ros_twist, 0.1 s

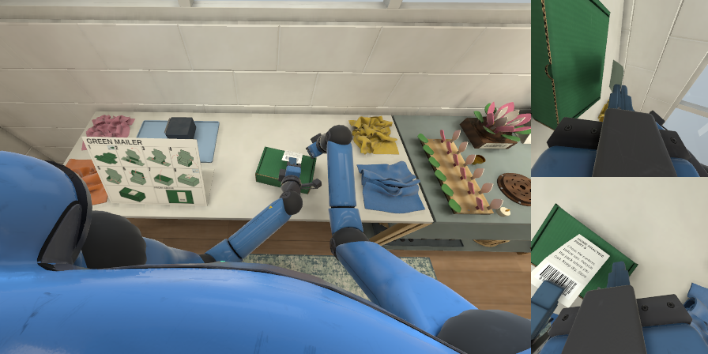R 644 -50 148, 37 25 -89, 69 -72 8, 0. L 567 19 167, 94 9 -34, 34 -1 94, 0. Base. Head 13 60. Camera 96 15 836, 49 12 -87, 23 -97 0

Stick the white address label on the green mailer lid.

right_twist: {linear: {x: 0.001, y: 0.004, z: 0.004}, angular: {x: 0.00, y: -0.03, z: 0.04}}
right_gripper: {position: 0.000}
left_twist: {linear: {x: 0.000, y: 0.000, z: 0.000}, angular: {x: 0.00, y: 0.00, z: 0.00}}
left_gripper: {position: 0.000}
cmd_vel: {linear: {x: 0.000, y: 0.000}, angular: {z: 0.00}}
head: {pan: 0.00, tilt: 0.00}
